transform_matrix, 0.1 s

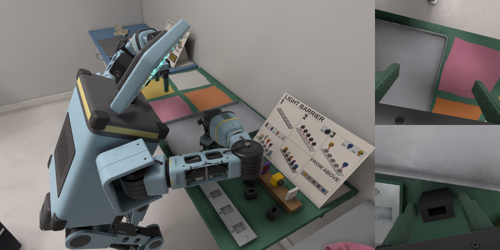R 456 -60 33, 0 -1 -100, 93 37 -1, 62. L 346 236 284, 1 0 -100, 1 100 0, 110. Base. Camera 4 -721 830, 35 70 -62, 89 -45 0
right matrix: -0.371 0.929 0.000 0.456 0.929 0.371 -0.014 -0.060 -0.013 -0.005 -1.000 0.033; gripper: 0.062
left matrix: -1.000 0.007 0.007 0.346 0.007 1.000 -0.005 0.236 -0.007 -0.005 -1.000 0.284; gripper: 0.110
base: 0.000 0.000 0.000

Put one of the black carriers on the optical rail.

right matrix: -0.371 0.929 0.000 0.456 0.928 0.371 -0.014 -0.060 -0.013 -0.005 -1.000 0.033; gripper: 0.056
left matrix: -1.000 0.007 0.008 0.346 0.007 1.000 -0.005 0.236 -0.008 -0.005 -1.000 0.284
